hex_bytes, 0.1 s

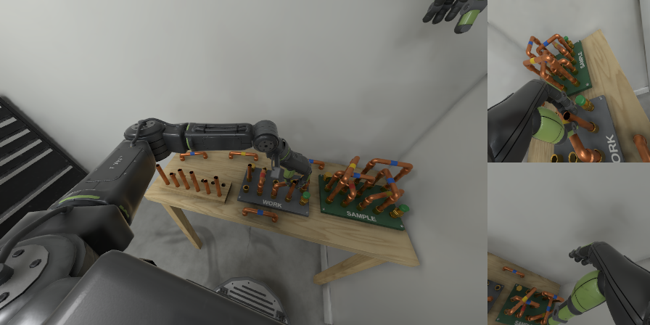R 341 38 362, 0 100 -1, 36 0 93, 96, tips 15 -12 123, 21 106 124, 4 106 125, -13 107 122, -28 104 102. L 168 452 317, 5 100 0, -100 5 -1, 7, tips 15 -35 124, 24 -57 125, 7 -57 125, -10 -43 56, -22 -42 50. Base. Camera 560, 0 74 68, 100 0 0

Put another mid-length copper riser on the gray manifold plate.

8008008008008008000008008008008008008008008008008008008008008008008007FF81C800800800FFF800800800800800800800800800800800800800800800800800800
